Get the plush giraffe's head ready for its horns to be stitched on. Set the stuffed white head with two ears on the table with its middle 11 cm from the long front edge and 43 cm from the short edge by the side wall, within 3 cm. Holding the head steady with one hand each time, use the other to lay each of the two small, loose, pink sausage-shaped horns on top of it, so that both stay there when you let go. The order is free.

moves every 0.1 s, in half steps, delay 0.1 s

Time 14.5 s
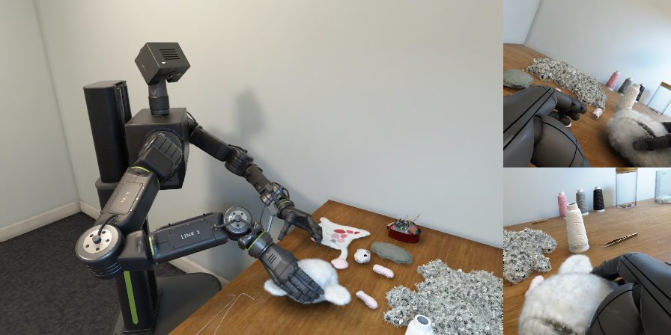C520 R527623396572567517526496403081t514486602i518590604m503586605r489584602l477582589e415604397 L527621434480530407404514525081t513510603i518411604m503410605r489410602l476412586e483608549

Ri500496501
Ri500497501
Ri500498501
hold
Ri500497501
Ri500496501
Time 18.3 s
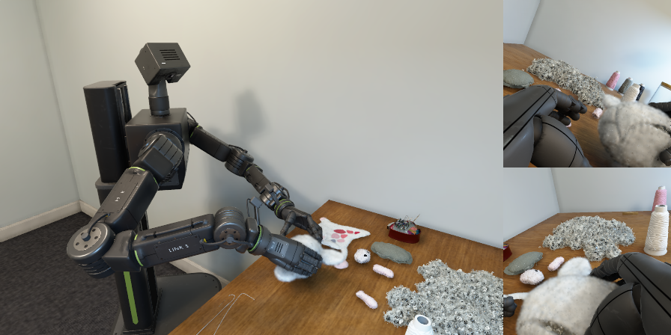C520 R524617411542568561584497445081t515488603i518584605m503583605r489581602l477577591e412604398 L527621434480530407404514525081t513510603i518411604m503410605r489410602l476412586e483608549

R493504540500460497500
R494514532500468500500
R495524526500476500500
R495530516500484500500
R496528511
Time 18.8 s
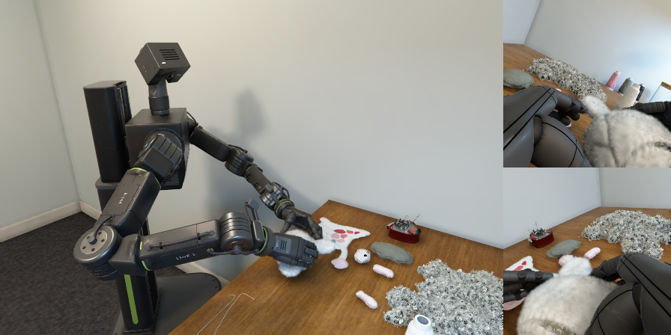C520 R522621419526567569595496468081t515488603i518584605m503583605r489581602l477577591e415606398 L527621434480530407404514525081t513510603i518411604m503410605r489410602l476412586e483608549

R498520504
hold
R498502501
hold
hold
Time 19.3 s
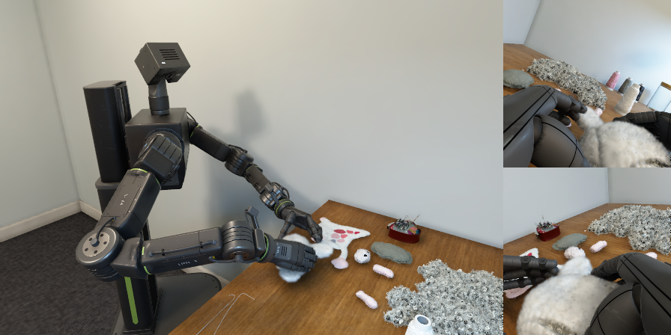C520 R522623419525567570595496470081t515488603i518584605m503583605r489581602l477577591e415607399 L527621434480530407404514525081t513510603i518411604m503410605r489410602l476412586e483608549

Rt498513503i500494501m500496499r501501500l499503499
Rt498499499i500508497m500509496r501512496l499512494
Rt497487491i499518491m500519491r500523491l498522486
Rt498482487i499520489m500521489r500526487l498522483
Rt497483486i500517489m500516492r500518490l499515487
Rt500492492i500511492m500511493r500509493
Ri500505496
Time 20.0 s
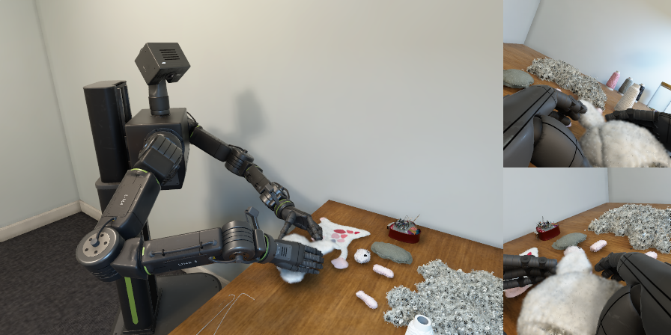C520 R522623419525567570595497470081t512470590i518607593m503606594r489609590l475601575e415607399 L527621434480530407404514525081t513510603i518411604m503410605r489410602l476412586e483608549

Rl499503496
R496492498
R494482492
R492466483
R489450476
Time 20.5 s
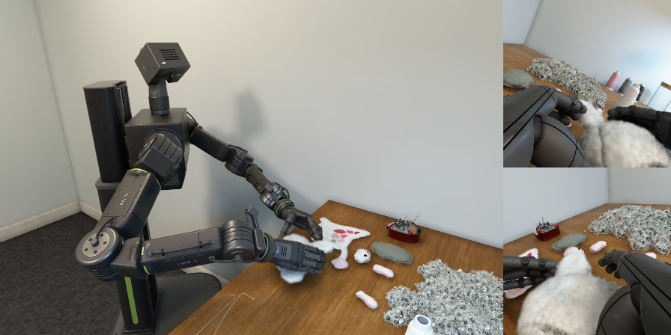C520 R522622418525567570595497470081t513469588i518610590m503610591r489611587l475604572e415607398 L527621434480530407404514525081t513510603i518411604m503410605r489410602l476412586e483608549

R493432470
R498414467
R505414474e523468480
R511428484
R512452496
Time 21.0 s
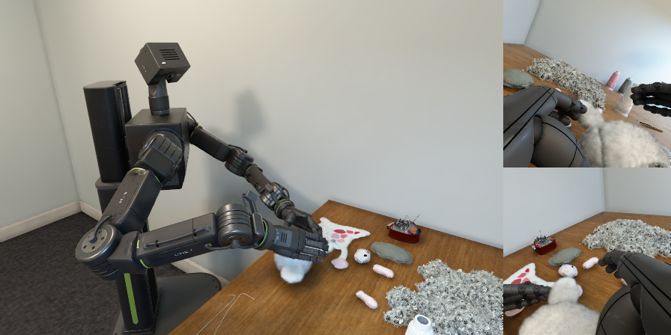C520 R521607412525567570595496470081t513469588i518610590m503610591r489611587l475604571e418602395 L527621434480530407404514525081t513510603i518411604m503410605r489410602l476412586e483608549

hold
hold
R498494501
R498496501
hold
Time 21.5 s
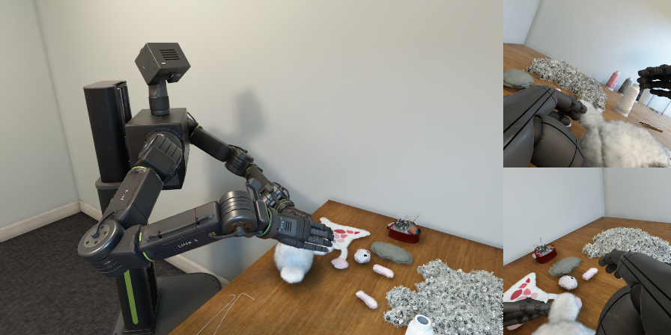C520 R523602411525567570595496470081t513469588i518610590m503610591r489611587l474604571e420600395 L527621434480530407404514525081t513510603i518411604m503410605r489410602l476412586e483608549

hold
Rt500502503i499497503m500494503r500499501
Rt502507508i497491508m500471507r499485507l500495505
Rt502513511i496484511m501439493r500444504l503469517
Rt500518512i497482511m502436472r502430481l506438506
Ri498487507m502457466r503443461l507435477
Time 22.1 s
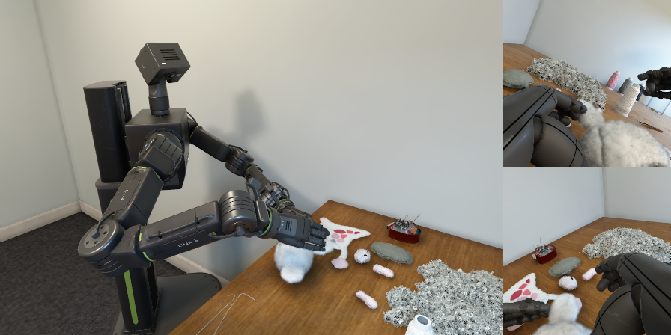C520 R523602411525567570595496470081t514480599i514596601m504553587r489559592l477573589e420600395 L527621434480530407404514525081t513510603i518411604m503410605r489410602l476412586e483608549

Rt499509504l505459464
Rl502488473
Rm500499497
Rr500500498
R500500500499500498500l501500498
R506506498495496496500
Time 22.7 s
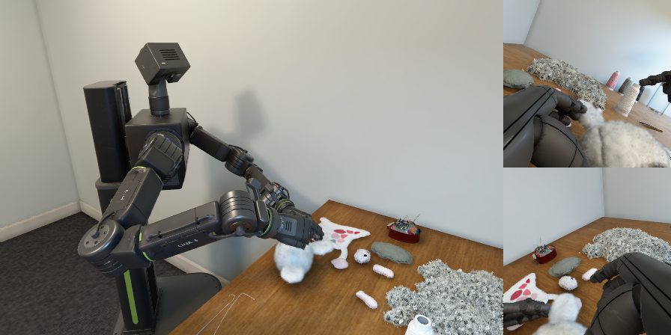C520 R523602411525567570595496470061t513489603i513589604m505537563r492534556l482532553e420600395 L527621434480530407404514525081t513510603i518411604m503410605r489410602l476412586e483608549

R515512496488492491500e518516504
R525520494479486486500l500500499e530526507
R537528492471482482500l500500499e543534510
R548534494463476478500e554536512
R560540497455472474500e566536515
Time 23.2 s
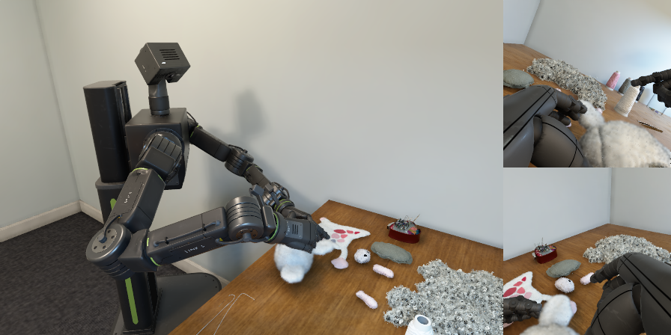C520 R528607410525574563597485479061t513489603i513589604m505537562r492534556l482532551e426605396 L527621434480530407404514525081t513510603i518411604m503410605r489410602l476412586e483608549

R572540503447466470500e578534517
R582536509440462467500e587530520
R591530514435458466500e597522522
R597522520429456466500e601512524
R600512523425454464500e601500524
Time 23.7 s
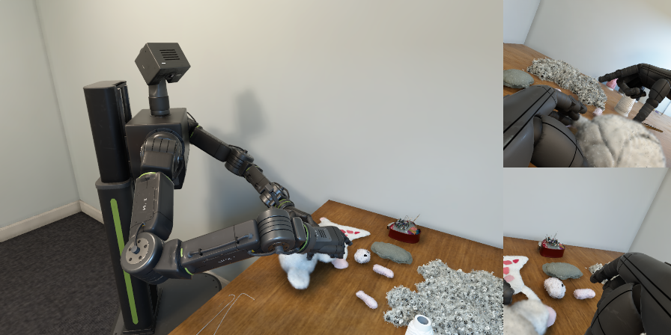C520 R545616410529588537591463517061t513489603i513589604m505537562r492534556l482532551e445611400 L527621434481530407404514525081t513510603i518411604m503410605r489410602l476412586e483609549

R597498522425456464500e596490525
R591486522425458466500e591480524 L497498502
R583476518429460468500e584474522
R572470513434464472500e572470519
R562468509442470476500e559470516
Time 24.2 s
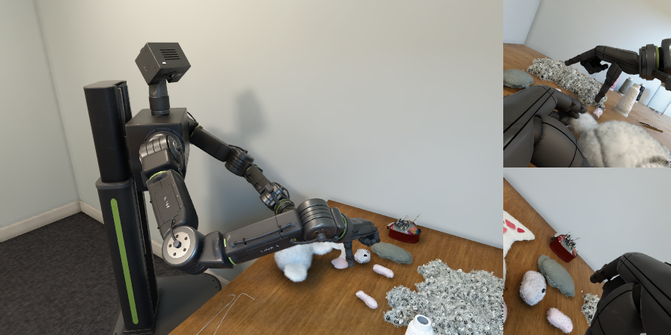C520 R566615413545589500569465564061t513489603i513589604m505537562r492534556l482532551e464607405 L527621434481530407404514525081t513510603i518411604m503410605r489410602l476412586e483609549

R546470505453476480500e547472512
R532476503465484486500
R517484502480490493500
R507490502
hold
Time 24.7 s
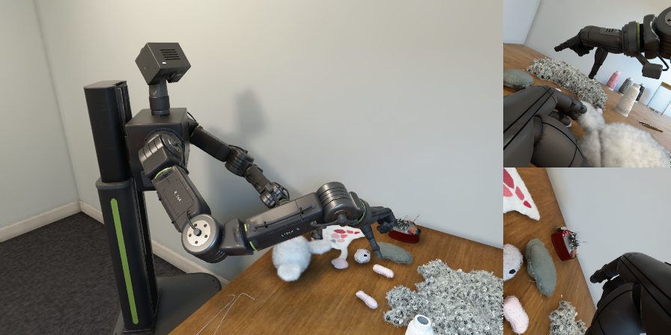C520 R575610413555582483555479581061t513489603i513589604m505537562r492534556l482532551e470602407 L527621434480530407404514525081t513510603i518411604m503410605r489410602l476412586e483609549

hold
hold
R497502502t500509501i500496501 L495500496
R497506502t500515501i500490501 L491504492
R498508501t500516501i500489501 L488506487
R498510501t500513500i500488500 L486508485
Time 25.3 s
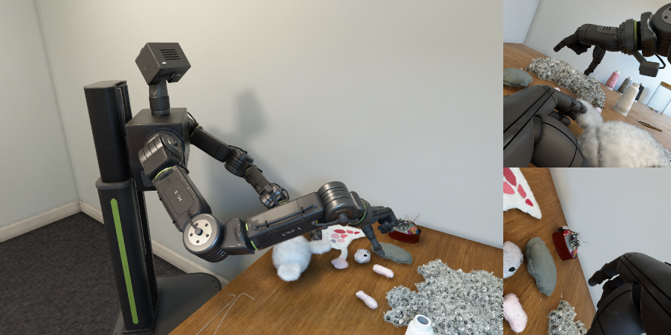C520 R575611413556581483555479581041t513504604i513579605m505537562r492534556l482532551e470603407 L526622433480530407404515525081t513510603i518411604m503410605r489410602l476412586e482609548

R498512501t500513500i500487500 L486506485
R497514502t500513500i500487500 L486506485
R497518502t500506500i500487500
R497522502t500503500i500495500
R497526502499500498500t500501500i500496500
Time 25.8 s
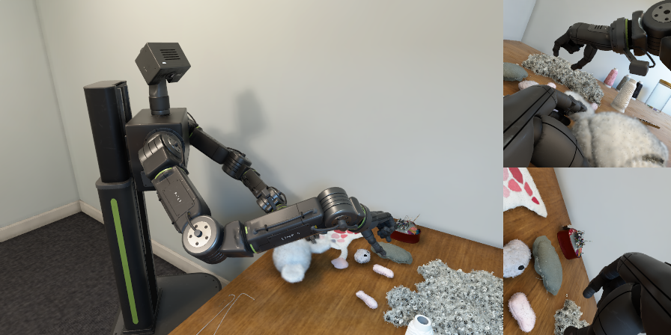C520 R575615413556581483555479581021t513516604i513562605m505537562r492534556l482532551e469604407 L524624430480530407404514525081t513511603i518411604m503410605r489410602l476412586e480611545

R497526502t500502500i500497500
R497524502t500501500i500498500
R498518501t500506499i500494499m500500499r500500499l500501498
R498516501t500501500i500499500m500499500r500499500l500501499
R498512501t500505499i500495499m500500499r500500499
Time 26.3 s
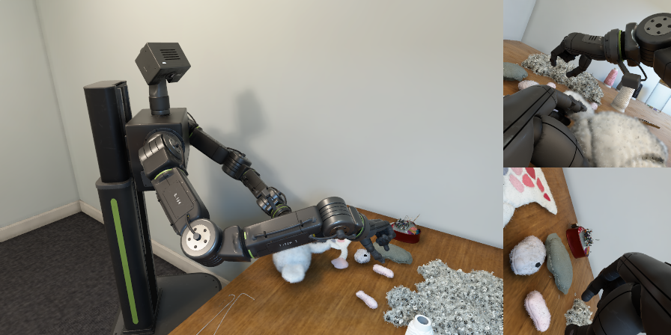C520 R575620413556581483555479581015t513520604i513558605m505536562r492534555l482533549e468607407 L524624430480530407404514525081t513511603i518411604m503410605r489410602l476412586e480611545

R497512502t499499501i499502501m500500501r500500501
R497510502
R498506501502502499500
Rt500499500
hold
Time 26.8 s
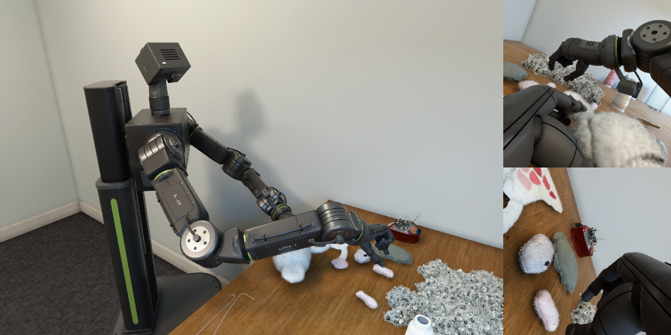C520 R575622413556581483555479580017t512519605i512560606m505537562r492534556l482533550e468608408 L524623430480530407404514525081t513511603i518411604m503410605r489410602l476412586e480611545

R497498502
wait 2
R500510500 Lt500495501i500505501m500506500r500506500l500504502
R503524500 Lt500489501i500511501m500511500r500511500l500508504
R504536499 Lt500489501i500512501m500512500r500512500l500508504
R506540501 Lt500487500i500512500m500512500r500512500l500506503
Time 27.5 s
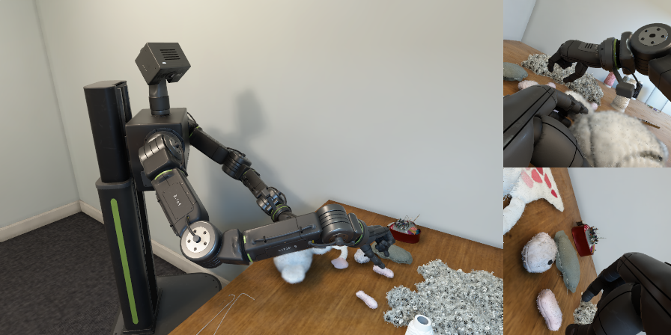C520 R575625413556581483556479580017t512519605i512560606m505537562r492534556l482533550e468609409 L524623430480530407404514525075t513505604i518418605m503417605r490418602l476417589e480611545

R503536500 Lt500495501i500501500m500501500r500505500l501504502
R503530500 Lt500490501i499504501m500502500r500503500l501504501
R501518502 Lt500487501i499506501m501503500l500503501
hold
hold
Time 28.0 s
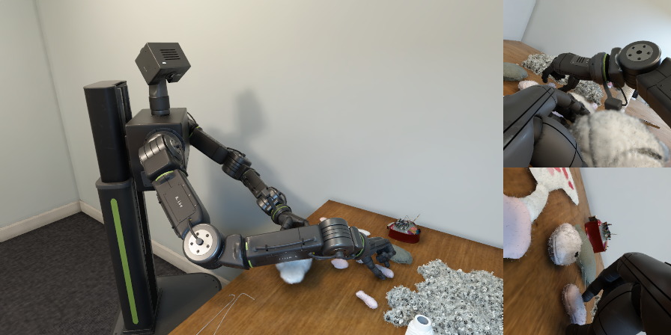C520 R576631412556581483555479580017t512519605i512560606m505537562r492534556l482533550e468611410 L524623430480530407404514525071t513502604i518419605m503419605r490426602l477424591e480611545

hold
Rt501506500i500493500
R500500503
R500502503i501493500
R501500504t501505500i501494500
Rt501505500
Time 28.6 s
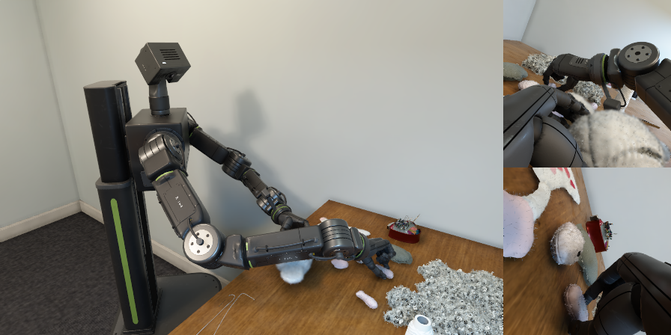C520 R577632412556581483556479580009t511524605i513554606m505537563r492534556l482533550e469611411 L524623430480530407404514525070t513502604i518419605m503419605r490426602l477424591e480611545

R501500504t501505500i500496499
Rt502506499i501492498m500500499r500500499
Rt502511497i502487496m500500498r500500498l500500499
R497490502t503513496i503485495m500500497r500500497l500500498
R492476503i502487496m500500497l501500498
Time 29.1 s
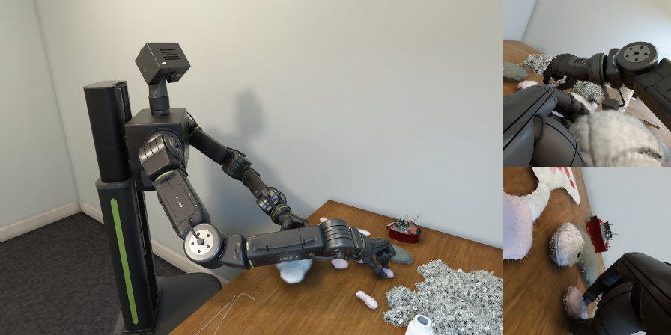C520 R577632413556581483556479580005t511526605i514550606m505537561r492534554l482533549e469611411 L524624430480530407404514525070t513502604i518419605m503419605r490426602l477424591e480611545

R486454505t502509497i501490497m500500497r500500498l501500498
R475436506t502508498i500492498m500500497r500500498l501500498
R454424512497500500500r500500498
R429422516m500500497r500500498l500500498
R404426522496500501500r500501498
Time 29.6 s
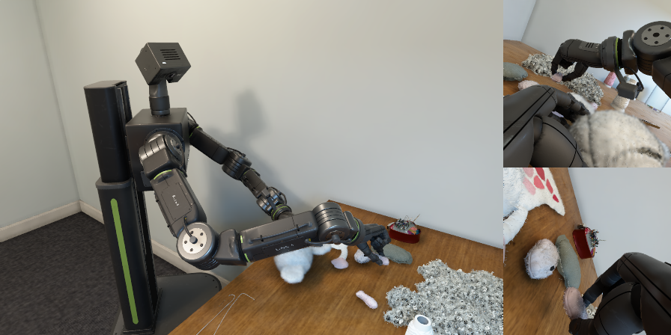C520 R570620414556581481556480580006t511525605i513549606m505537557r492534551l483533546e463607405 L524624430480530407404514525070t513502604i518419605m503419605r490426602l477424591e480611545

R388434527496500501500t502508498m500500499l500501499
R377446532496500501500t502507498i501493498
R374458535496498501500t502506499i501494499m500500502r500500501l500500501
R369468536496498501500t501506499i501495499
R368474531496498501500m500500503r500500502l500499502
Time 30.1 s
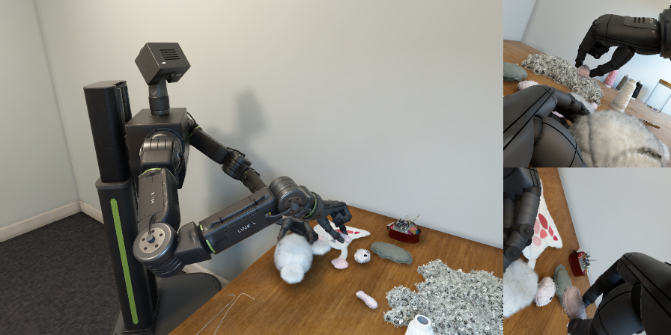C520 R545609420557580479556482581007t512524605i513550607m505537557r492534551l482534546e442605397 L524623430480530407404514525070t513502604i518419605m503419605r490426602l477424591e480610545

R370478527496500501500
R378482524496500501500m500500502r500500502l500500502e421546522
R400486520e431524514
R426492515497500502500t501506499i501496499m500500501e446510508
R457494510i500496499m500500501r500500501
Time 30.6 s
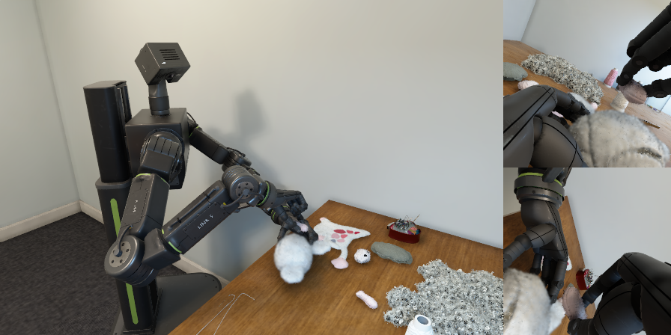C520 R522605425557579477555484582007t512524605i514550607m505537560r492534553l482533548e426613400 L524623430480530407404515525070t513502604i518419605m503419605r490426602l477424591e480610545

Rl501500501
Rm500500501
Rr500500501
Rm500500501
hold
R498502501
R500510500
R502516499
